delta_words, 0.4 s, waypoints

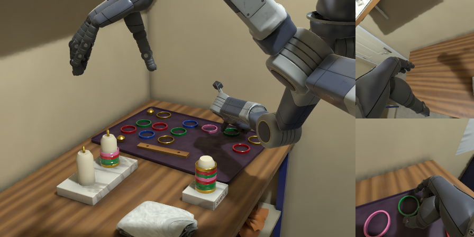R 201 683 1489, -21 79 58, 94 0 34, 44, tips 15 6 124, 15 87 126, 6 44 74, -10 40 66, -22 39 59. L -105 213 719, 0 100 0, 100 0 1, 96, tips 15 12 123, 21 -106 124, 4 -106 125, -13 -107 122, -28 -104 102. Base. Camera 721, 0 40 92, 100 1 0

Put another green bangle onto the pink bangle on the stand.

R left 3 down 21 away 10 ccw 1 open 1t500499500i500499500m500500499r500500499l501500499 L near 1
